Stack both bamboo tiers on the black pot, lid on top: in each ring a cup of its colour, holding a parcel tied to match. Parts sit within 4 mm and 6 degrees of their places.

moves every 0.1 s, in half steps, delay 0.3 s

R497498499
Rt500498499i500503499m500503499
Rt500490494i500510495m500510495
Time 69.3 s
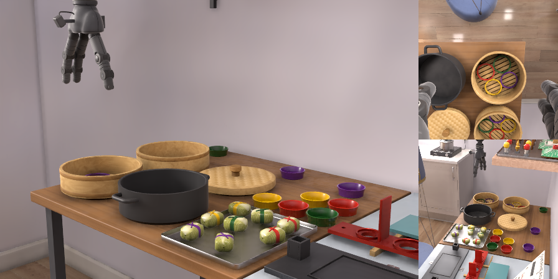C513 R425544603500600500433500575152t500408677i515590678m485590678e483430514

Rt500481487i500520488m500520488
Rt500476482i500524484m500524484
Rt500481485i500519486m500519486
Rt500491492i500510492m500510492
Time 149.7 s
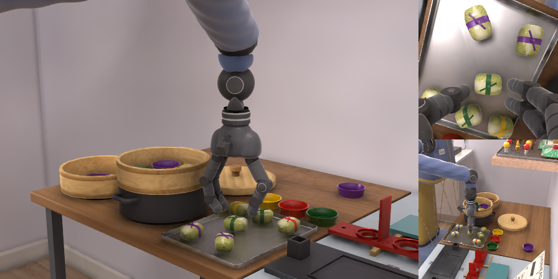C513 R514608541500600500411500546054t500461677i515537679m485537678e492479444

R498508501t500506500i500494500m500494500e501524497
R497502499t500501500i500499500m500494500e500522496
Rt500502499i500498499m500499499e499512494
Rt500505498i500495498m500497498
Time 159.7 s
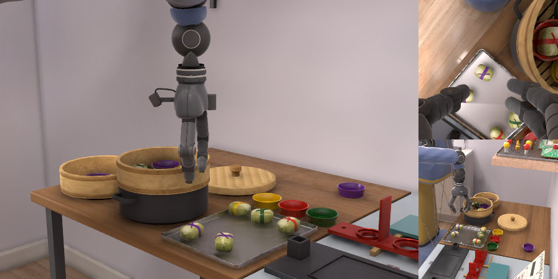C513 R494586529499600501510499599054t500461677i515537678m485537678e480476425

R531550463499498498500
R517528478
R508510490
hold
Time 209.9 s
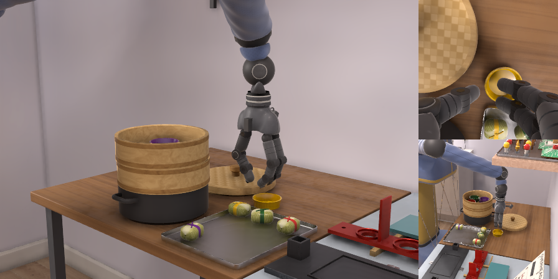C513 R529605588500600500576500435024t500476676i515523678m485522678e503469494

R497532502i500496500m500495500
R498520501t500504500i500496500m500495500
R497510499t500504500i500496500m500495500
Rt500504500i500496500m500495500
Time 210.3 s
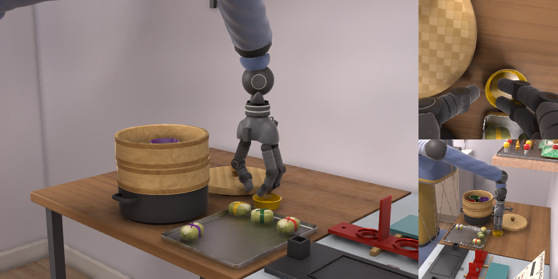C513 R529612588500600500576500435021t500478676i515521678m485520678e504473495

Rt500504500i500496500m500495500
Rt500504500i500496500m500501500
R498498501t500501500i500501500m500499500
Rt500504498i500497499m500495498
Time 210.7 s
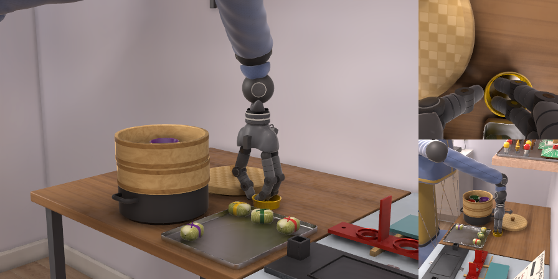C513 R529614588500600500576500435010t500483677i515516678m485514679e504474495

Rt500507497i500494498m500492497
Ri500494498
Rt500508497i500494498
R496484500
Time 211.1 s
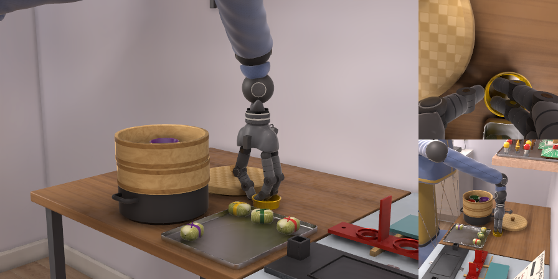C513 R529614588500600500576500435008t500484676i515515678m485514678e504474496

R496464500
R497432499e493466492
R496404500
R486382499498496501500i500494498m500493498
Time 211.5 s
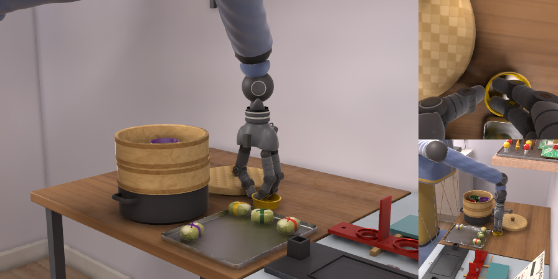C513 R529610588500600500576500435005t500486675i515515678m485513678e504472495

R474376495498492501500i500493497m500492497
R455382492498486501500t500507497i500492497m500491497e480440475
R436390489498480501500t500508497e479442473
R419400485498476501500i500492497m500491497e479448468
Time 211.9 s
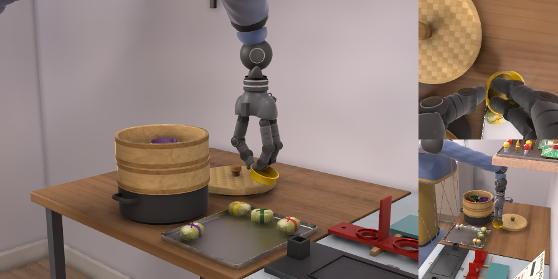C513 R525585587500600501578500438005t500486675i515514677m485513678e501460489

R408410482498474501500
R398422481498472501500
R389436482498470501500
R386458480497472502500e484472481
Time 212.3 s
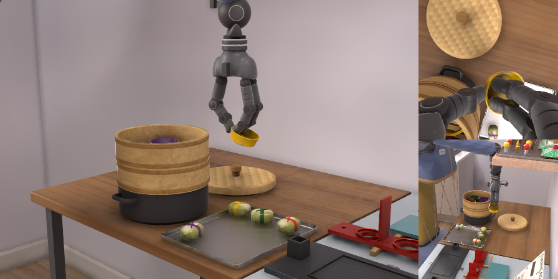C513 R507564584501600501588500453004t500486675i515514677m485512678e495448481

R388478480497472502500e489480486
R411506483499468503500e497500488
R440528485499466503500
R467534487499474503500t500507498i500493498m500493497
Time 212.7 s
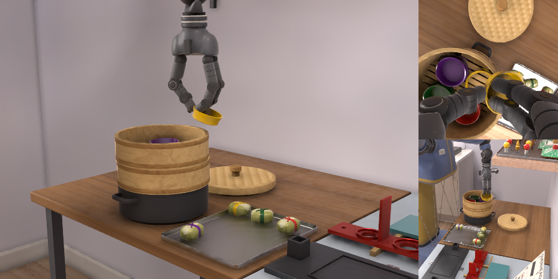C513 R486556580501600500596499471004t500486675i515514677m485512678e492441476

R486526492499482503500t500507497i500493497
R493512497t500508497i500492497m500492497
R496502500
Rt500506498i500494498m500493497
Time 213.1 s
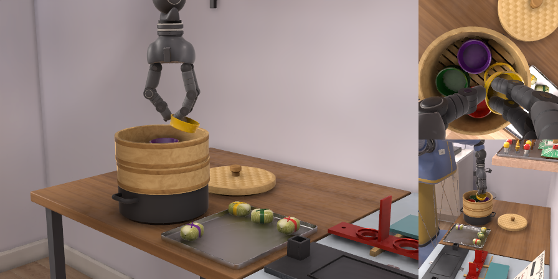C513 R478563577500600500600500491004t500486676i515514678m485512678e493443475

Rt500505498i500495498m500494497
R497498499
R500510500
R504526500
R506538499499500498500
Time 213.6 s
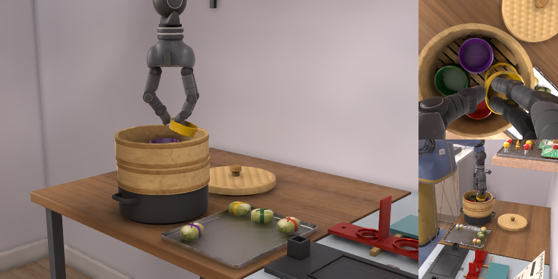C513 R478563577500600500600500492005t500486676i515514678m485512678e493444475

R508542498
R504536500i500494498e508520502
R500528500e507518500
R496522500t500506497i500493497m500493497e505514501
